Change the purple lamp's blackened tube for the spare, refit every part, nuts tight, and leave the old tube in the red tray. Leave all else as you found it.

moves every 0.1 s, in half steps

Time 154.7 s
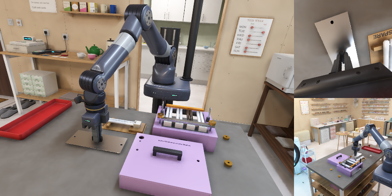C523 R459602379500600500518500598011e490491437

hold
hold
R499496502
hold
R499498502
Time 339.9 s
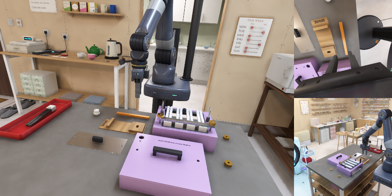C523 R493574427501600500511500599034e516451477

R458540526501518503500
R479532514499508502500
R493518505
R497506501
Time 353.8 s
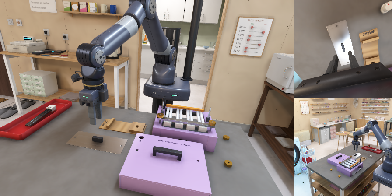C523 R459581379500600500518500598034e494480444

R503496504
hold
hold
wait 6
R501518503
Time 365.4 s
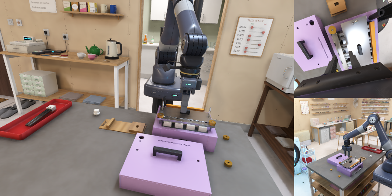C523 R539569387500600500518500598038e533460457

R457502404
R457506404
R457508404
R458508407
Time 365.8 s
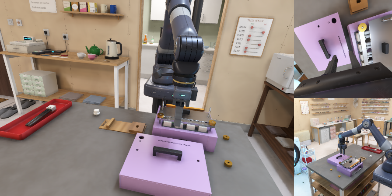C523 R530570366500600500518500598038e529471442

R462508416
R466508426
R473506446
R484502465
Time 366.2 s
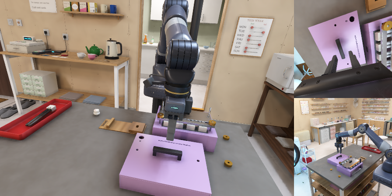C523 R523572351500600500518500598038e526485432

R493498483
hold
hold
hold
R499500502
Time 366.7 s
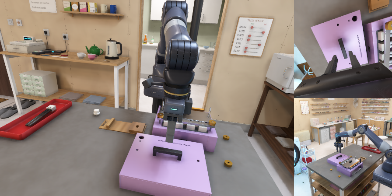C523 R523572350500600500518500598038e525487430

hold
hold
hold
R498520504
R498542504
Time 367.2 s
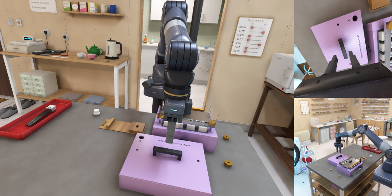C523 R523574350500600500518500598038e525487430

R498562504
R498566504
R498558504
R499538502
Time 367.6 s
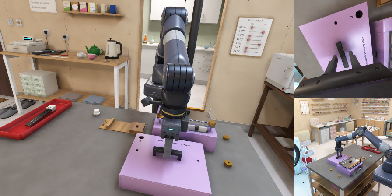C523 R523587350500600500518500598038e525493427

R501518503
hold
hold
R499498502500500500468
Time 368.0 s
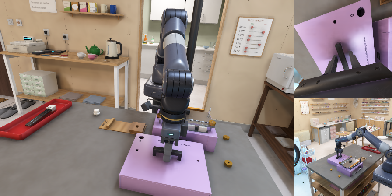C523 R523590350500600500518500598038e525494426

hold
hold
hold
hold
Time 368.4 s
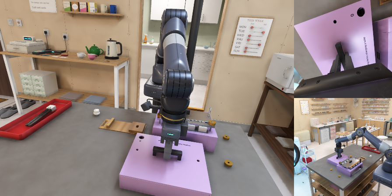C523 R523590350500600500518500598016e525494426

hold
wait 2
R499474502
R498448504
R501416507
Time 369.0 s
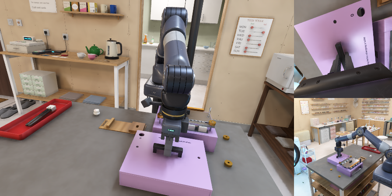C523 R523585350500600500518500598016e525492427

R505398516
R511390528
R516394539
R523404556
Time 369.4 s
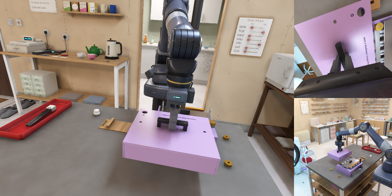C523 R525564356500600500518500598016e527479436

R530414569
R535426581
R538442589
R541456597
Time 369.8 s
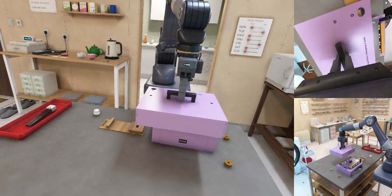C523 R532548372500600500518500598016e530463452

R541470600
R542486602
R541500600
R536514588
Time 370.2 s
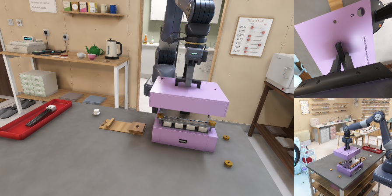C523 R541545393500600499518501598016e533453470

R529524571
R518530540
R505530516
R498518504
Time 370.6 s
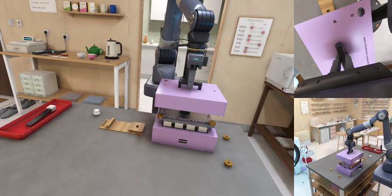C523 R546551403500600500518500598016e534451475

hold
hold
hold
hold
R499514502
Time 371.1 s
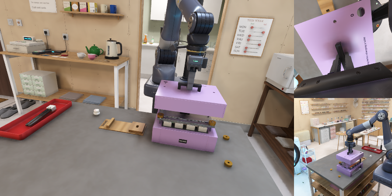C523 R546553403500600500518500598016e534451475

R499534502
R499550502
R499554502
R498544504
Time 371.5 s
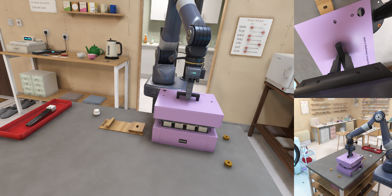C523 R546564403500600500518500598016e535453469

R498528504
R499512502
hold
hold
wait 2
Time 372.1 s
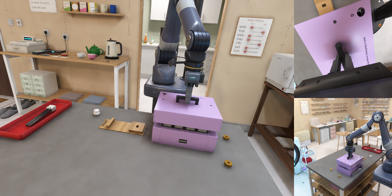C523 R546567403500600500518500598016e535454467

R499498502
R499502502
R499506502
R499508502
R499510502
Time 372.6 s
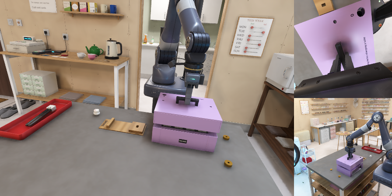C523 R546568403500600500518500598016e535455466

R499510502
R499508502
R499506502
R497508501
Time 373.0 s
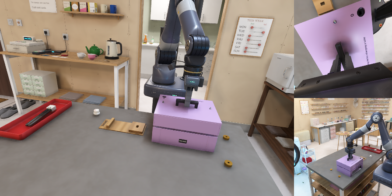C523 R546571403500600500518500598016e536455464

R497508501
R499508502
R498506504
R499496502
hold
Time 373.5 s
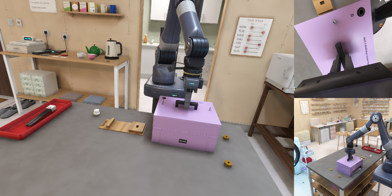C523 R546572403500600500518500598016e536456464

hold
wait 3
R498500504500500500522
hold
hold
